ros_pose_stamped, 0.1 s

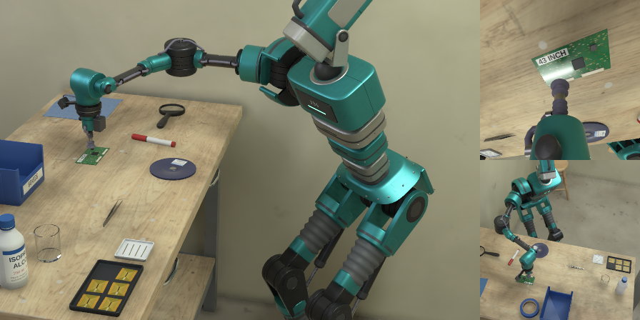R 564 -401 39, 0 1 -100, -80 -60 0, 40. Camera 1234 1213 852, -53 -73 -44, -82 57 4
pose: {position: {x: 0.5642, y: -0.4007, z: 0.0391}, orientation: {x: -0.895, y: 0.447, z: 0.002, w: 0.003}}
gripper: {position: 0.0400}

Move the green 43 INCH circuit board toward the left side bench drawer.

pose: {position: {x: 0.5707, y: -0.4052, z: 0.0382}, orientation: {x: -0.895, y: 0.446, z: -0.002, w: 0.000}}
